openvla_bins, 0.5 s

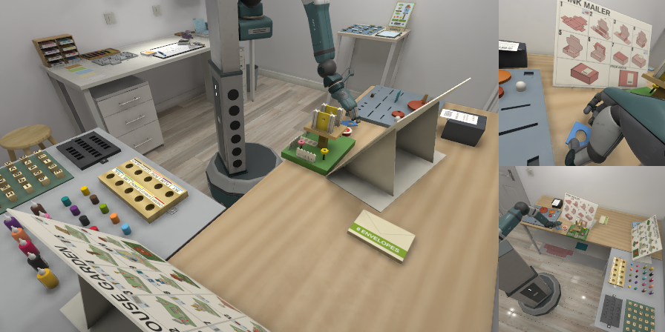R 438 -196 1097, 48 67 57, 9 61 -79, 35, tips 15 13 111, 15 81 112, 6 43 74. Base. Camera 1357, -2 -79 -62

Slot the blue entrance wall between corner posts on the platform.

134 139 140 128 131 127 81 128 128 128 128 127 128 128 128 125 128 128 128
